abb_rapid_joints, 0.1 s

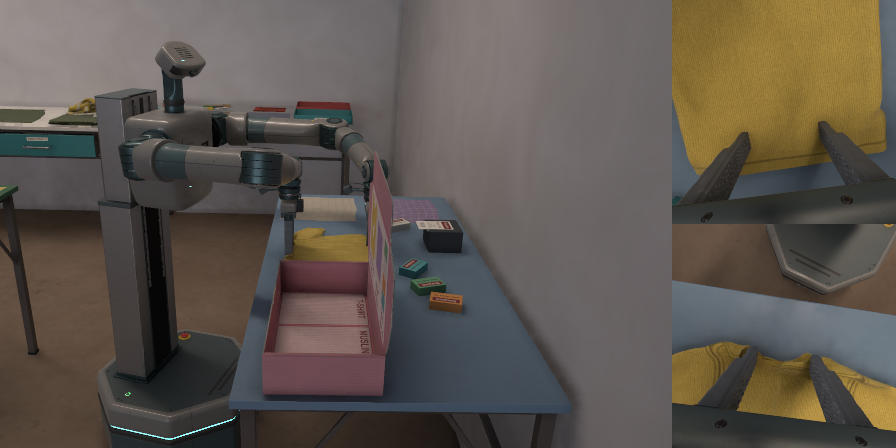R joints 97 19 -105 122 -92 76 -93, 449 -24 19, 0 -1 -100, -28 96 -1, 68. L joints 91 15 -100 73 -87 81 -106, 701 58 15, 0 0 -100, -28 96 0, 90. Torso joints 611. Base. Camera 1037 -1705 752, -24 91 -34, 97 26 3
T_ROB_R: MoveAbsJ [96.6,18.7,-105.5,122.1,-91.9,75.9,-93.4], vmax, fine, tool0;
T_ROB_R: g_MoveTo 68.2;
T_ROB_L: MoveAbsJ [90.7,15.5,-99.6,73.4,-86.6,81.1,-106.1], vmax, fine, tool0;
T_ROB_L: g_MoveTo 89.7;
Set_torso [610.7];
Set_base [0.0,0.0,0.0];

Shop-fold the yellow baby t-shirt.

T_ROB_R: MoveAbsJ [96.6,18.9,-105.5,124.0,-92.3,75.9,-91.6], vmax, fine, tool0;
T_ROB_L: MoveAbsJ [90.7,15.5,-99.6,73.4,-86.6,81.0,-106.1], vmax, fine, tool0;
